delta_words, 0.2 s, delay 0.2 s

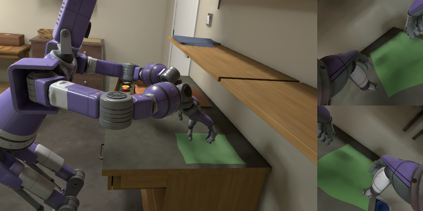R 214 500 913, 2 100 0, 99 -2 12, 56, tips 15 11 124, 21 83 125, 4 82 126, -13 83 122. L 190 500 1099, 2 100 1, -99 2 -12, 56, tips 15 -11 124, 21 -83 125, 4 -82 125, -12 -83 122. Base. Camera 585, 4 38 92, 100 -9 0

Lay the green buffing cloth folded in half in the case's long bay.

R right 60 down 40 near 21 tipaway 0 open 1t500499500i500500500m500500500r500500500 L right 60 down 40 near 21 ccw 1 open 1t500501500i500500500m500500500r500500500 B500500500
